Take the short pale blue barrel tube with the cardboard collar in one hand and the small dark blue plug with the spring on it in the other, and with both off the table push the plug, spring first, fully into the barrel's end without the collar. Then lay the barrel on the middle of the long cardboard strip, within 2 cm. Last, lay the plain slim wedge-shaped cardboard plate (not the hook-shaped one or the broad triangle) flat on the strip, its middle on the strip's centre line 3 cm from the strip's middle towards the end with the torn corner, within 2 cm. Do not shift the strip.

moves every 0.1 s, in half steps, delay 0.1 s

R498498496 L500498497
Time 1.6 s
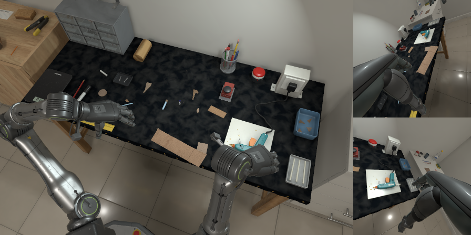C561 R553705315500600500592500540114t518487647i525624648m505625649r485625645l467623622e509712248 L434713357500600500408500460114t518513647i525376648m505376649r485375645l467377622e338703361

Lm500502500
Li498500500m500523498r500512501l500503502
Li495500500m500552482r500549492l502526508
Li494500499m502563454r502569465l507563495
Lm503543450r503557437l509570461
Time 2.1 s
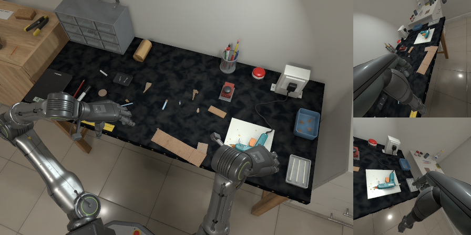C561 R553705315500600500592500540114t518487647i525624648m505625649r485625645l467623622e509712248 L434713357500600500408500460098t518513647i521376648m505419637r485412641l468396629e338703361

Lm502517466r503525447l506543446
Lr501504473l501511459
Li499500500m500501493l500500485
Lm500500495r500500498l501500496
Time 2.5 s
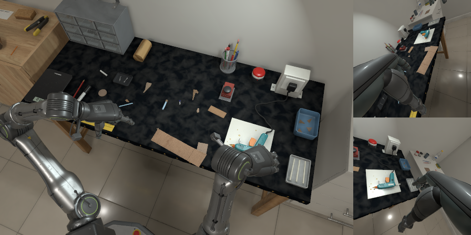C561 R553705315500600500592500540114t518487647i525624648m505625649r485625645l467623622e509712248 L434713357500600500408500460083t518513647i519376647m507448593r488453580l474455575e338703360

Ll501500498
hold
Ri501500500r500494501
Ri502500500m501500500r500468498l502482507 Ll500499499
Ri503500500m502500500r502431472l506446502
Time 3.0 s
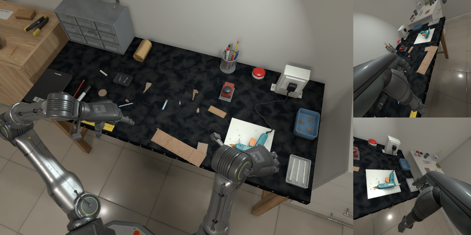C561 R553705315500600500592500540114t518487647i525624648m505625649r485624645l467623622e509712248 L434713357500600500408500460083t518513647i518376647m507448589r488453579l475455573e338703360

Rm502500500r503434442l508427472 Ll500499499
Rm502500500r499466443l506449444
Rl501482455
Rr501499493l500501479
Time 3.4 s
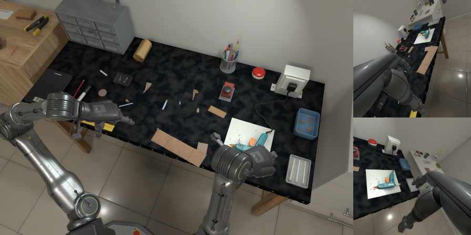C561 R553705315500600500592500540114t518487647i528624648m507625649r487548591l474546595e509712248 L434713357500600500408500460083t518513647i518376647m507448589r488453579l475454572e338703361

Rr500500497l501500495
Rr500500497l501499496
Rr500500497l501500498
R500494497r500499498l500500498 L499494499
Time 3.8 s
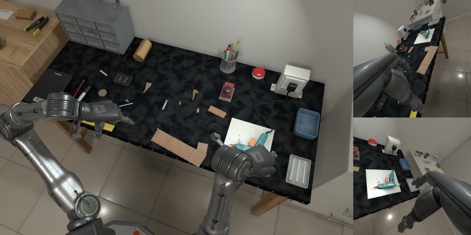C561 R553705315500600500592500540114t518487647i528624648m508625649r488548581l475545573e509712248 L434713357500600500408500460083t518513647i518376647m507448589r488453579l475454571e338703361

R500488497l500501499e499490501 L499488499e503492505
R498480496l500501499e499480501 L498478496e503484505
R497470497e500474503 L498470496e503476508
R497464497e499466501 L498462496e505468507
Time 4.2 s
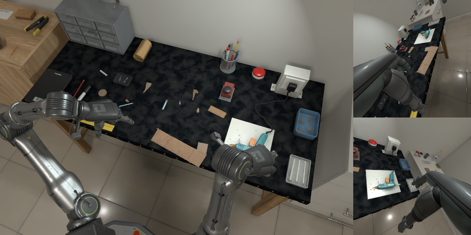C561 R553704315500600500592500540114t518487647i528624648m508625649r488548579l474546571e509711248 L434712358500600500408500460083t518513647i518376647m507448589r488453579l475454571e338702360

R499454499e497454503 L500454497e503458505
R498446496e496446502 L500444497e503448503
R498436496e494434500 L500436497e501438496
R498430496e490426499 L500428497e498430487
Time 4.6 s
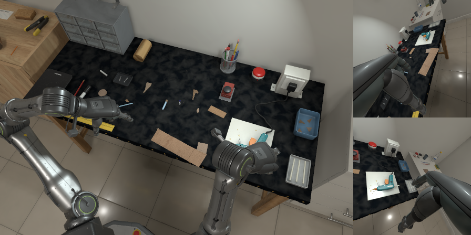C561 R553698315500600500592500540114t518487647i528624648m508625649r488547579l474547571e509704248 L434706358500600500408500460083t518513647i518376647m507448589r488453579l475454571e337695360

R500430497e490426499 L500430497e500432492
R500434497e493432499 L500432497e501436496
R500436497e494434500 L500436497e501440501
R500438497e496438502 L500438497e503442503
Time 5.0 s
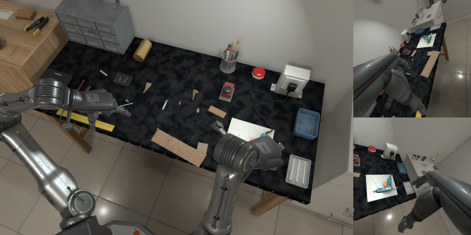C561 R553687315500600500592500540114t518487647i528624648m508625649r488547579l474547571e508693248 L434695357500600500408500460083t518513647i518376647m507448589r488453579l475454571e337684358

R498438496e497440500 L498438496e502444504
R498438496e499440501 L498438496e503444505
R498438496e499440501 L498438496e503444505
R497438497e496438502 L500438497e503442505
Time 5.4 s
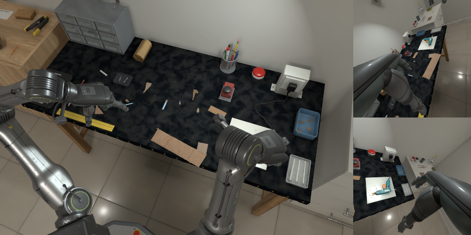C561 R553678315500600500592500540114t518487647i528624648m508625649r488547579l474547571e508684248 L434686357500600500408500460083t518513647i518376647m507448589r488453579l475454571e337675358

R497440497e499442501 L499440499e503446508
R497438497e496440502 L499438499e503442503
R498440496e499442501 L499440499e503444505
R498442496e499442501 L500440497e503446505
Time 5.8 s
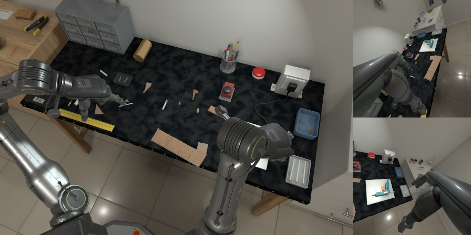C561 R553668315500600500592500540114t518487647i528624648m508625649r488547579l474547571e508674248 L434676358500600500408500460083t518513647i518376647m507448589r488453579l475454571e337666358

R498444496e499444501 L498442496e503448508
R498444496e499446501 L498442496e503448508
R498440496e496440502 L498440496e503444503
R498440496e496440502 L500440497e503444503
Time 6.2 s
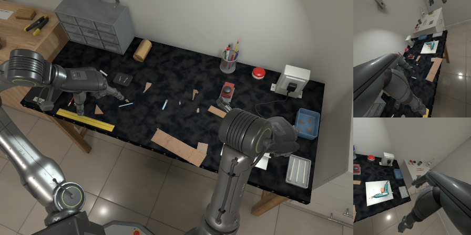C561 R553660315500600500592500540114t518487647i528624648m508625649r488547579l474547571e508666248 L434667358500600500408500460083t518513647i518376647m507448589r488453579l475454571e337657358

R498440496e496440502 L500440497e503444503
R498442496e497442503 L500442497e505446507
R498440496e496440502 L500440497e502444504
R498442496e496440502 L498440496e503446505
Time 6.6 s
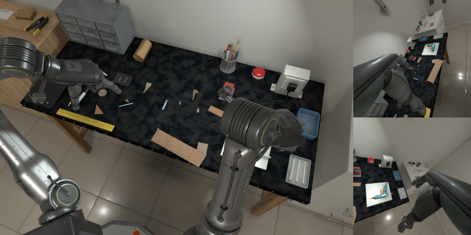C561 R553650315500600500592500540114t518487647i528624648m508625649r488547579l474547571e508656248 L434658358500600500408500460083t518513647i518376647m507448589r488453579l475454571e337648358

R498442496e497442503 L498440496e503446505
R498440496e496440502 L498440496e503446505
R498442496e499444501 L498442496e503448508
R498442496e497442503 L500442497e505446507
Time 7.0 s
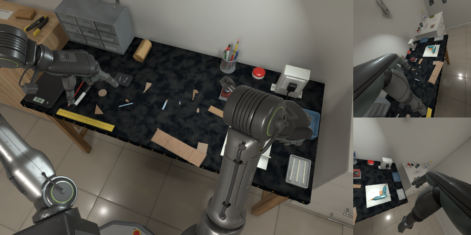C561 R553641315500600500592500540114t518487647i528624648m508625649r488547579l474547571e508647248 L434649358500600500408500460083t518513647i518376647m507448589r488453579l475454571e337639358

R498442496e496442502 L498440496e503446505
R498440496e496440502 L500440497e503444503
R498440496e496440502 L498440496e503444505
R498440496e496438502 L498438496e503444505
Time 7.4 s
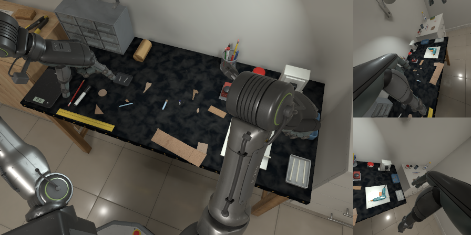C561 R553633315500600500592500540114t518487647i528624648m508625649r488547579l474547571e508639248 L434640358500600500408500460083t518513647i518376647m507448589r488453579l475454571e337630358

R498440496e496438502 L498438496e503444505
R498440496e496440502 L500438497e503444505
R497440497e496440502 L500438497e503444505
R498440496e497442503 L500440497e503446508
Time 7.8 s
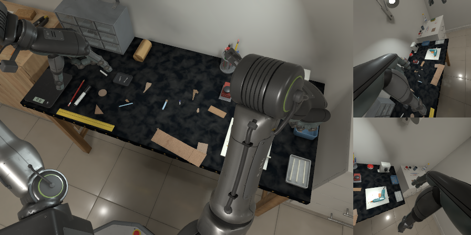C561 R553623315500600500592500540114t518487647i528624648m508625649r488547579l474547571e508629248 L434631358500600500408500460083t518513647i518376647m507448589r488453579l475454571e337621358

R498440496e496440502 L498438496e503444505
R498440496e499440501 L498440496e503446508
R497444495e500446503 L498444496e506450514
R497450495e506456505 L498450496e508460524
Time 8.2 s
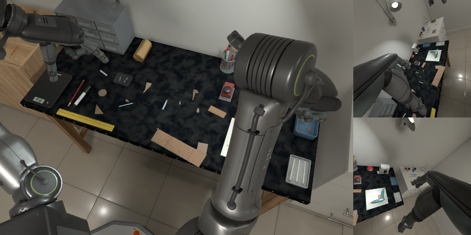C561 R553614316500600500592500540114t518487647i528624648m508625649r488547579l474547571e508620248 L434622358500600500408500460083t518513647i518376647m507448589r488453579l475454571e337611358

R498460496e506466505 L498460496e510468525
R498470496e502472504 L500468497e508476518
R498478496e499478501 L500478497e505482510
hold
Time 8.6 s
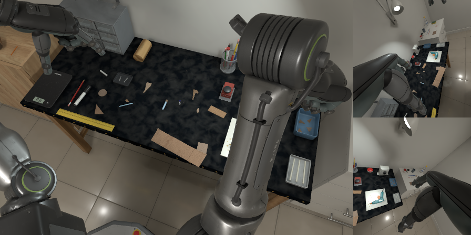C561 R553607316500600500592500540114t518487647i528624648m508625649r488547579l474547571e509614248 L434615358500600500408500460083t518513647i518376647m507448589r488453579l475454571e338605361

hold
hold
hold
hold
